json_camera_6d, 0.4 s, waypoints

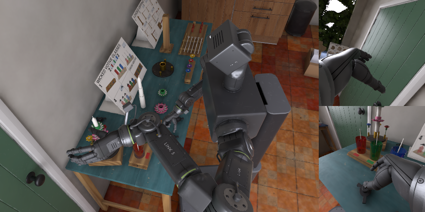R 56 139 1408, 3 96 26, -100 2 3, 23, tips 13 15 105, 13 64 105, 5 37 62, -8 34 55, -18 33 50. L -222 100 720, -90 -5 42, 37 -59 72, 81, tips 13 10 103, 18 -89 104, 3 -89 105, -11 -90 102, -24 -88 86. Base. Camera 2066, -5 -62 -78
{"right": {"position": [0.056, 0.139, 1.408], "rotation": [-0.021, 0.263, -0.965, -0.999, 0.022, 0.028], "gripper": 0.023, "thumb": [0.013, 0.015, 0.105], "index": [0.013, 0.064, 0.105], "middle": [0.005, 0.037, 0.062], "ring": [-0.008, 0.034, 0.055], "little": [-0.018, 0.033, 0.050]}, "left": {"position": [-0.222, 0.100, 0.720], "rotation": [-0.218, -0.803, -0.555, 0.366, -0.595, 0.716], "gripper": 0.081, "thumb": [0.013, 0.010, 0.103], "index": [0.018, -0.089, 0.104], "middle": [0.003, -0.089, 0.105], "ring": [-0.011, -0.090, 0.102], "little": [-0.024, -0.088, 0.086]}, "base": [0.000, 0.000, 0.000]}

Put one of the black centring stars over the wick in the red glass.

{"right": {"position": [0.077, 0.143, 1.431], "rotation": [-0.077, 0.273, -0.959, -0.997, -0.021, 0.074], "gripper": 0.023, "thumb": [0.013, 0.015, 0.105], "index": [0.013, 0.064, 0.105], "middle": [0.005, 0.037, 0.062], "ring": [-0.008, 0.034, 0.055], "little": [-0.018, 0.033, 0.050]}, "left": {"position": [-0.222, 0.100, 0.720], "rotation": [-0.218, -0.803, -0.555, 0.366, -0.594, 0.716], "gripper": 0.081, "thumb": [0.013, 0.010, 0.103], "index": [0.018, -0.089, 0.104], "middle": [0.003, -0.089, 0.105], "ring": [-0.011, -0.090, 0.102], "little": [-0.024, -0.088, 0.086]}, "base": [0.000, 0.000, 0.000]}
